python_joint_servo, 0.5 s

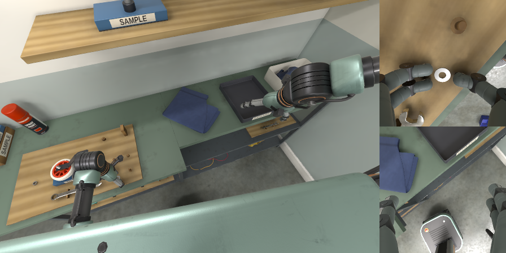R joints -20 126 141 -117 47 14, 418 -340 1127, 40 -12 -91, -43 -90 -7, 126, tips 0 -75 146, 12 74 147, -12 74 147. L joints -12 13 108 13 -95 42, 355 291 831, 0 0 -100, -78 -62 0, 26, tips 0 22 129, 12 -21 131, -12 -21 131. Torso joints 827. Base. Camera 121 -13 1574, 52 -9 -85, -17 -99 0
right.servo_j([-0.351, 2.200, 2.468, -2.042, 0.816, 0.251])
right.gripper.move(0.126)
right.move_thumb(0.000, -0.075, 0.146)
right.move_index(0.012, 0.074, 0.147)
right.move_middle(-0.012, 0.074, 0.147)
left.servo_j([-0.205, 0.219, 1.881, 0.218, -1.665, 0.740])
left.gripper.move(0.026)
left.move_thumb(0.000, 0.022, 0.129)
left.move_index(0.012, -0.021, 0.131)
left.move_middle(-0.012, -0.021, 0.131)
torso.move(0.827)
base.move(0.000, 0.000, 0.000)

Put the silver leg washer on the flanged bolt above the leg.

right.servo_j([-0.352, 2.203, 2.468, -2.042, 0.814, 0.252])
left.servo_j([-0.203, 0.221, 1.873, 0.220, -1.657, 0.739])
left.gripper.move(0.018)
left.move_thumb(0.000, 0.016, 0.129)
left.move_index(0.012, -0.015, 0.130)
left.move_middle(-0.012, -0.016, 0.130)
